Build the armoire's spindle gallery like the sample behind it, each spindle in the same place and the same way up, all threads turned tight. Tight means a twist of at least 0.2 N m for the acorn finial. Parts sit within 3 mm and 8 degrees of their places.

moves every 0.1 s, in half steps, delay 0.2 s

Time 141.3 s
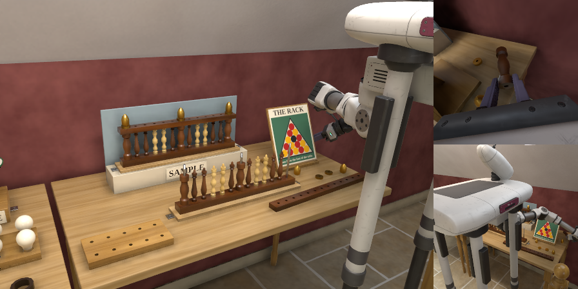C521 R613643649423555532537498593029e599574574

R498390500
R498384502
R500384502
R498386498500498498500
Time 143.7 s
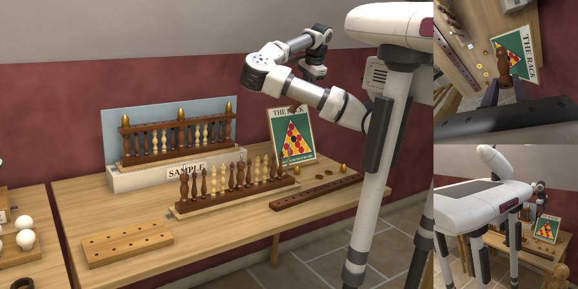C521 R586577586498597526457476587029e528545507

R465516415510474455500
R465528417510476455500
R466536425508478459500e523632374
R475544446506484471500
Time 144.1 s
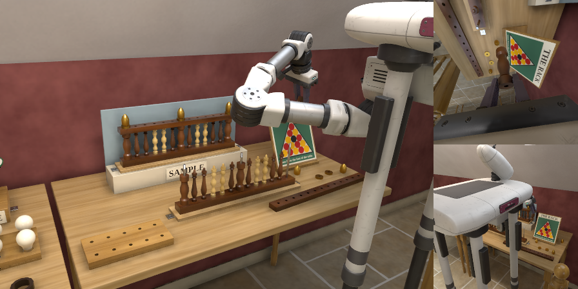C521 R579579569523591534437487576029e521564479

R488542468502492484500
R498528488501496494500
hold
R498502500500500500500
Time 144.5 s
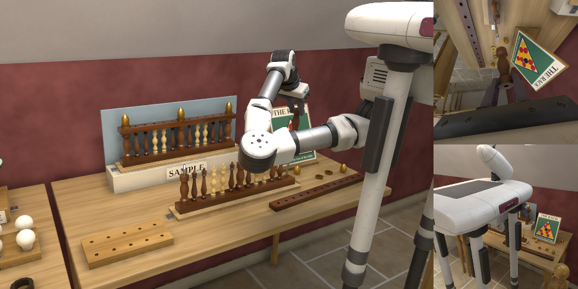C521 R573587557538583542427499568029e526586459

hold
hold
R493504495
R485510488498500500500
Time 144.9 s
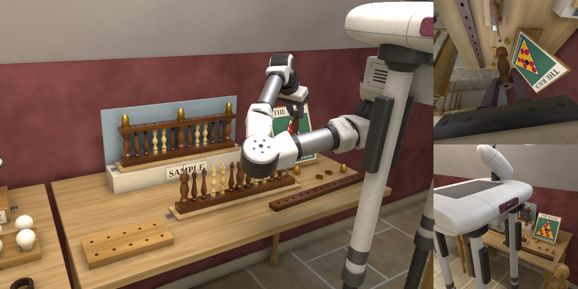C521 R573588556538582542427500568029e527587458

R480514483
R482514485498500502500
R487512490
R496508497
